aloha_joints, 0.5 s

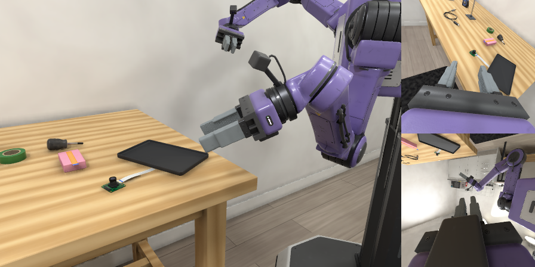R joints 134 26 36 99 53 -68 67, 469 5 267, -27 91 -32, -89 -36 -29, 13. L joints 4 -9 -113 138 7 104 -67, 373 523 136, 86 23 -45, 30 -95 9, 50. Torso joints 703. Camera 220 990 309, 32 -89 -33, -94 -34 0
[0.074, -0.165, -1.972, 2.400, 0.129, 1.820, -1.176, 0.53, 2.340, 0.445, 0.624, 1.723, 0.929, -1.192, 1.169, 0.14, 0.703]

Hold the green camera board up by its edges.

[0.296, -0.174, -2.358, 2.243, -0.652, 1.761, -0.723, 0.53, 2.267, 0.268, 0.711, 1.642, 0.857, -0.966, 0.854, 0.14, 0.703]
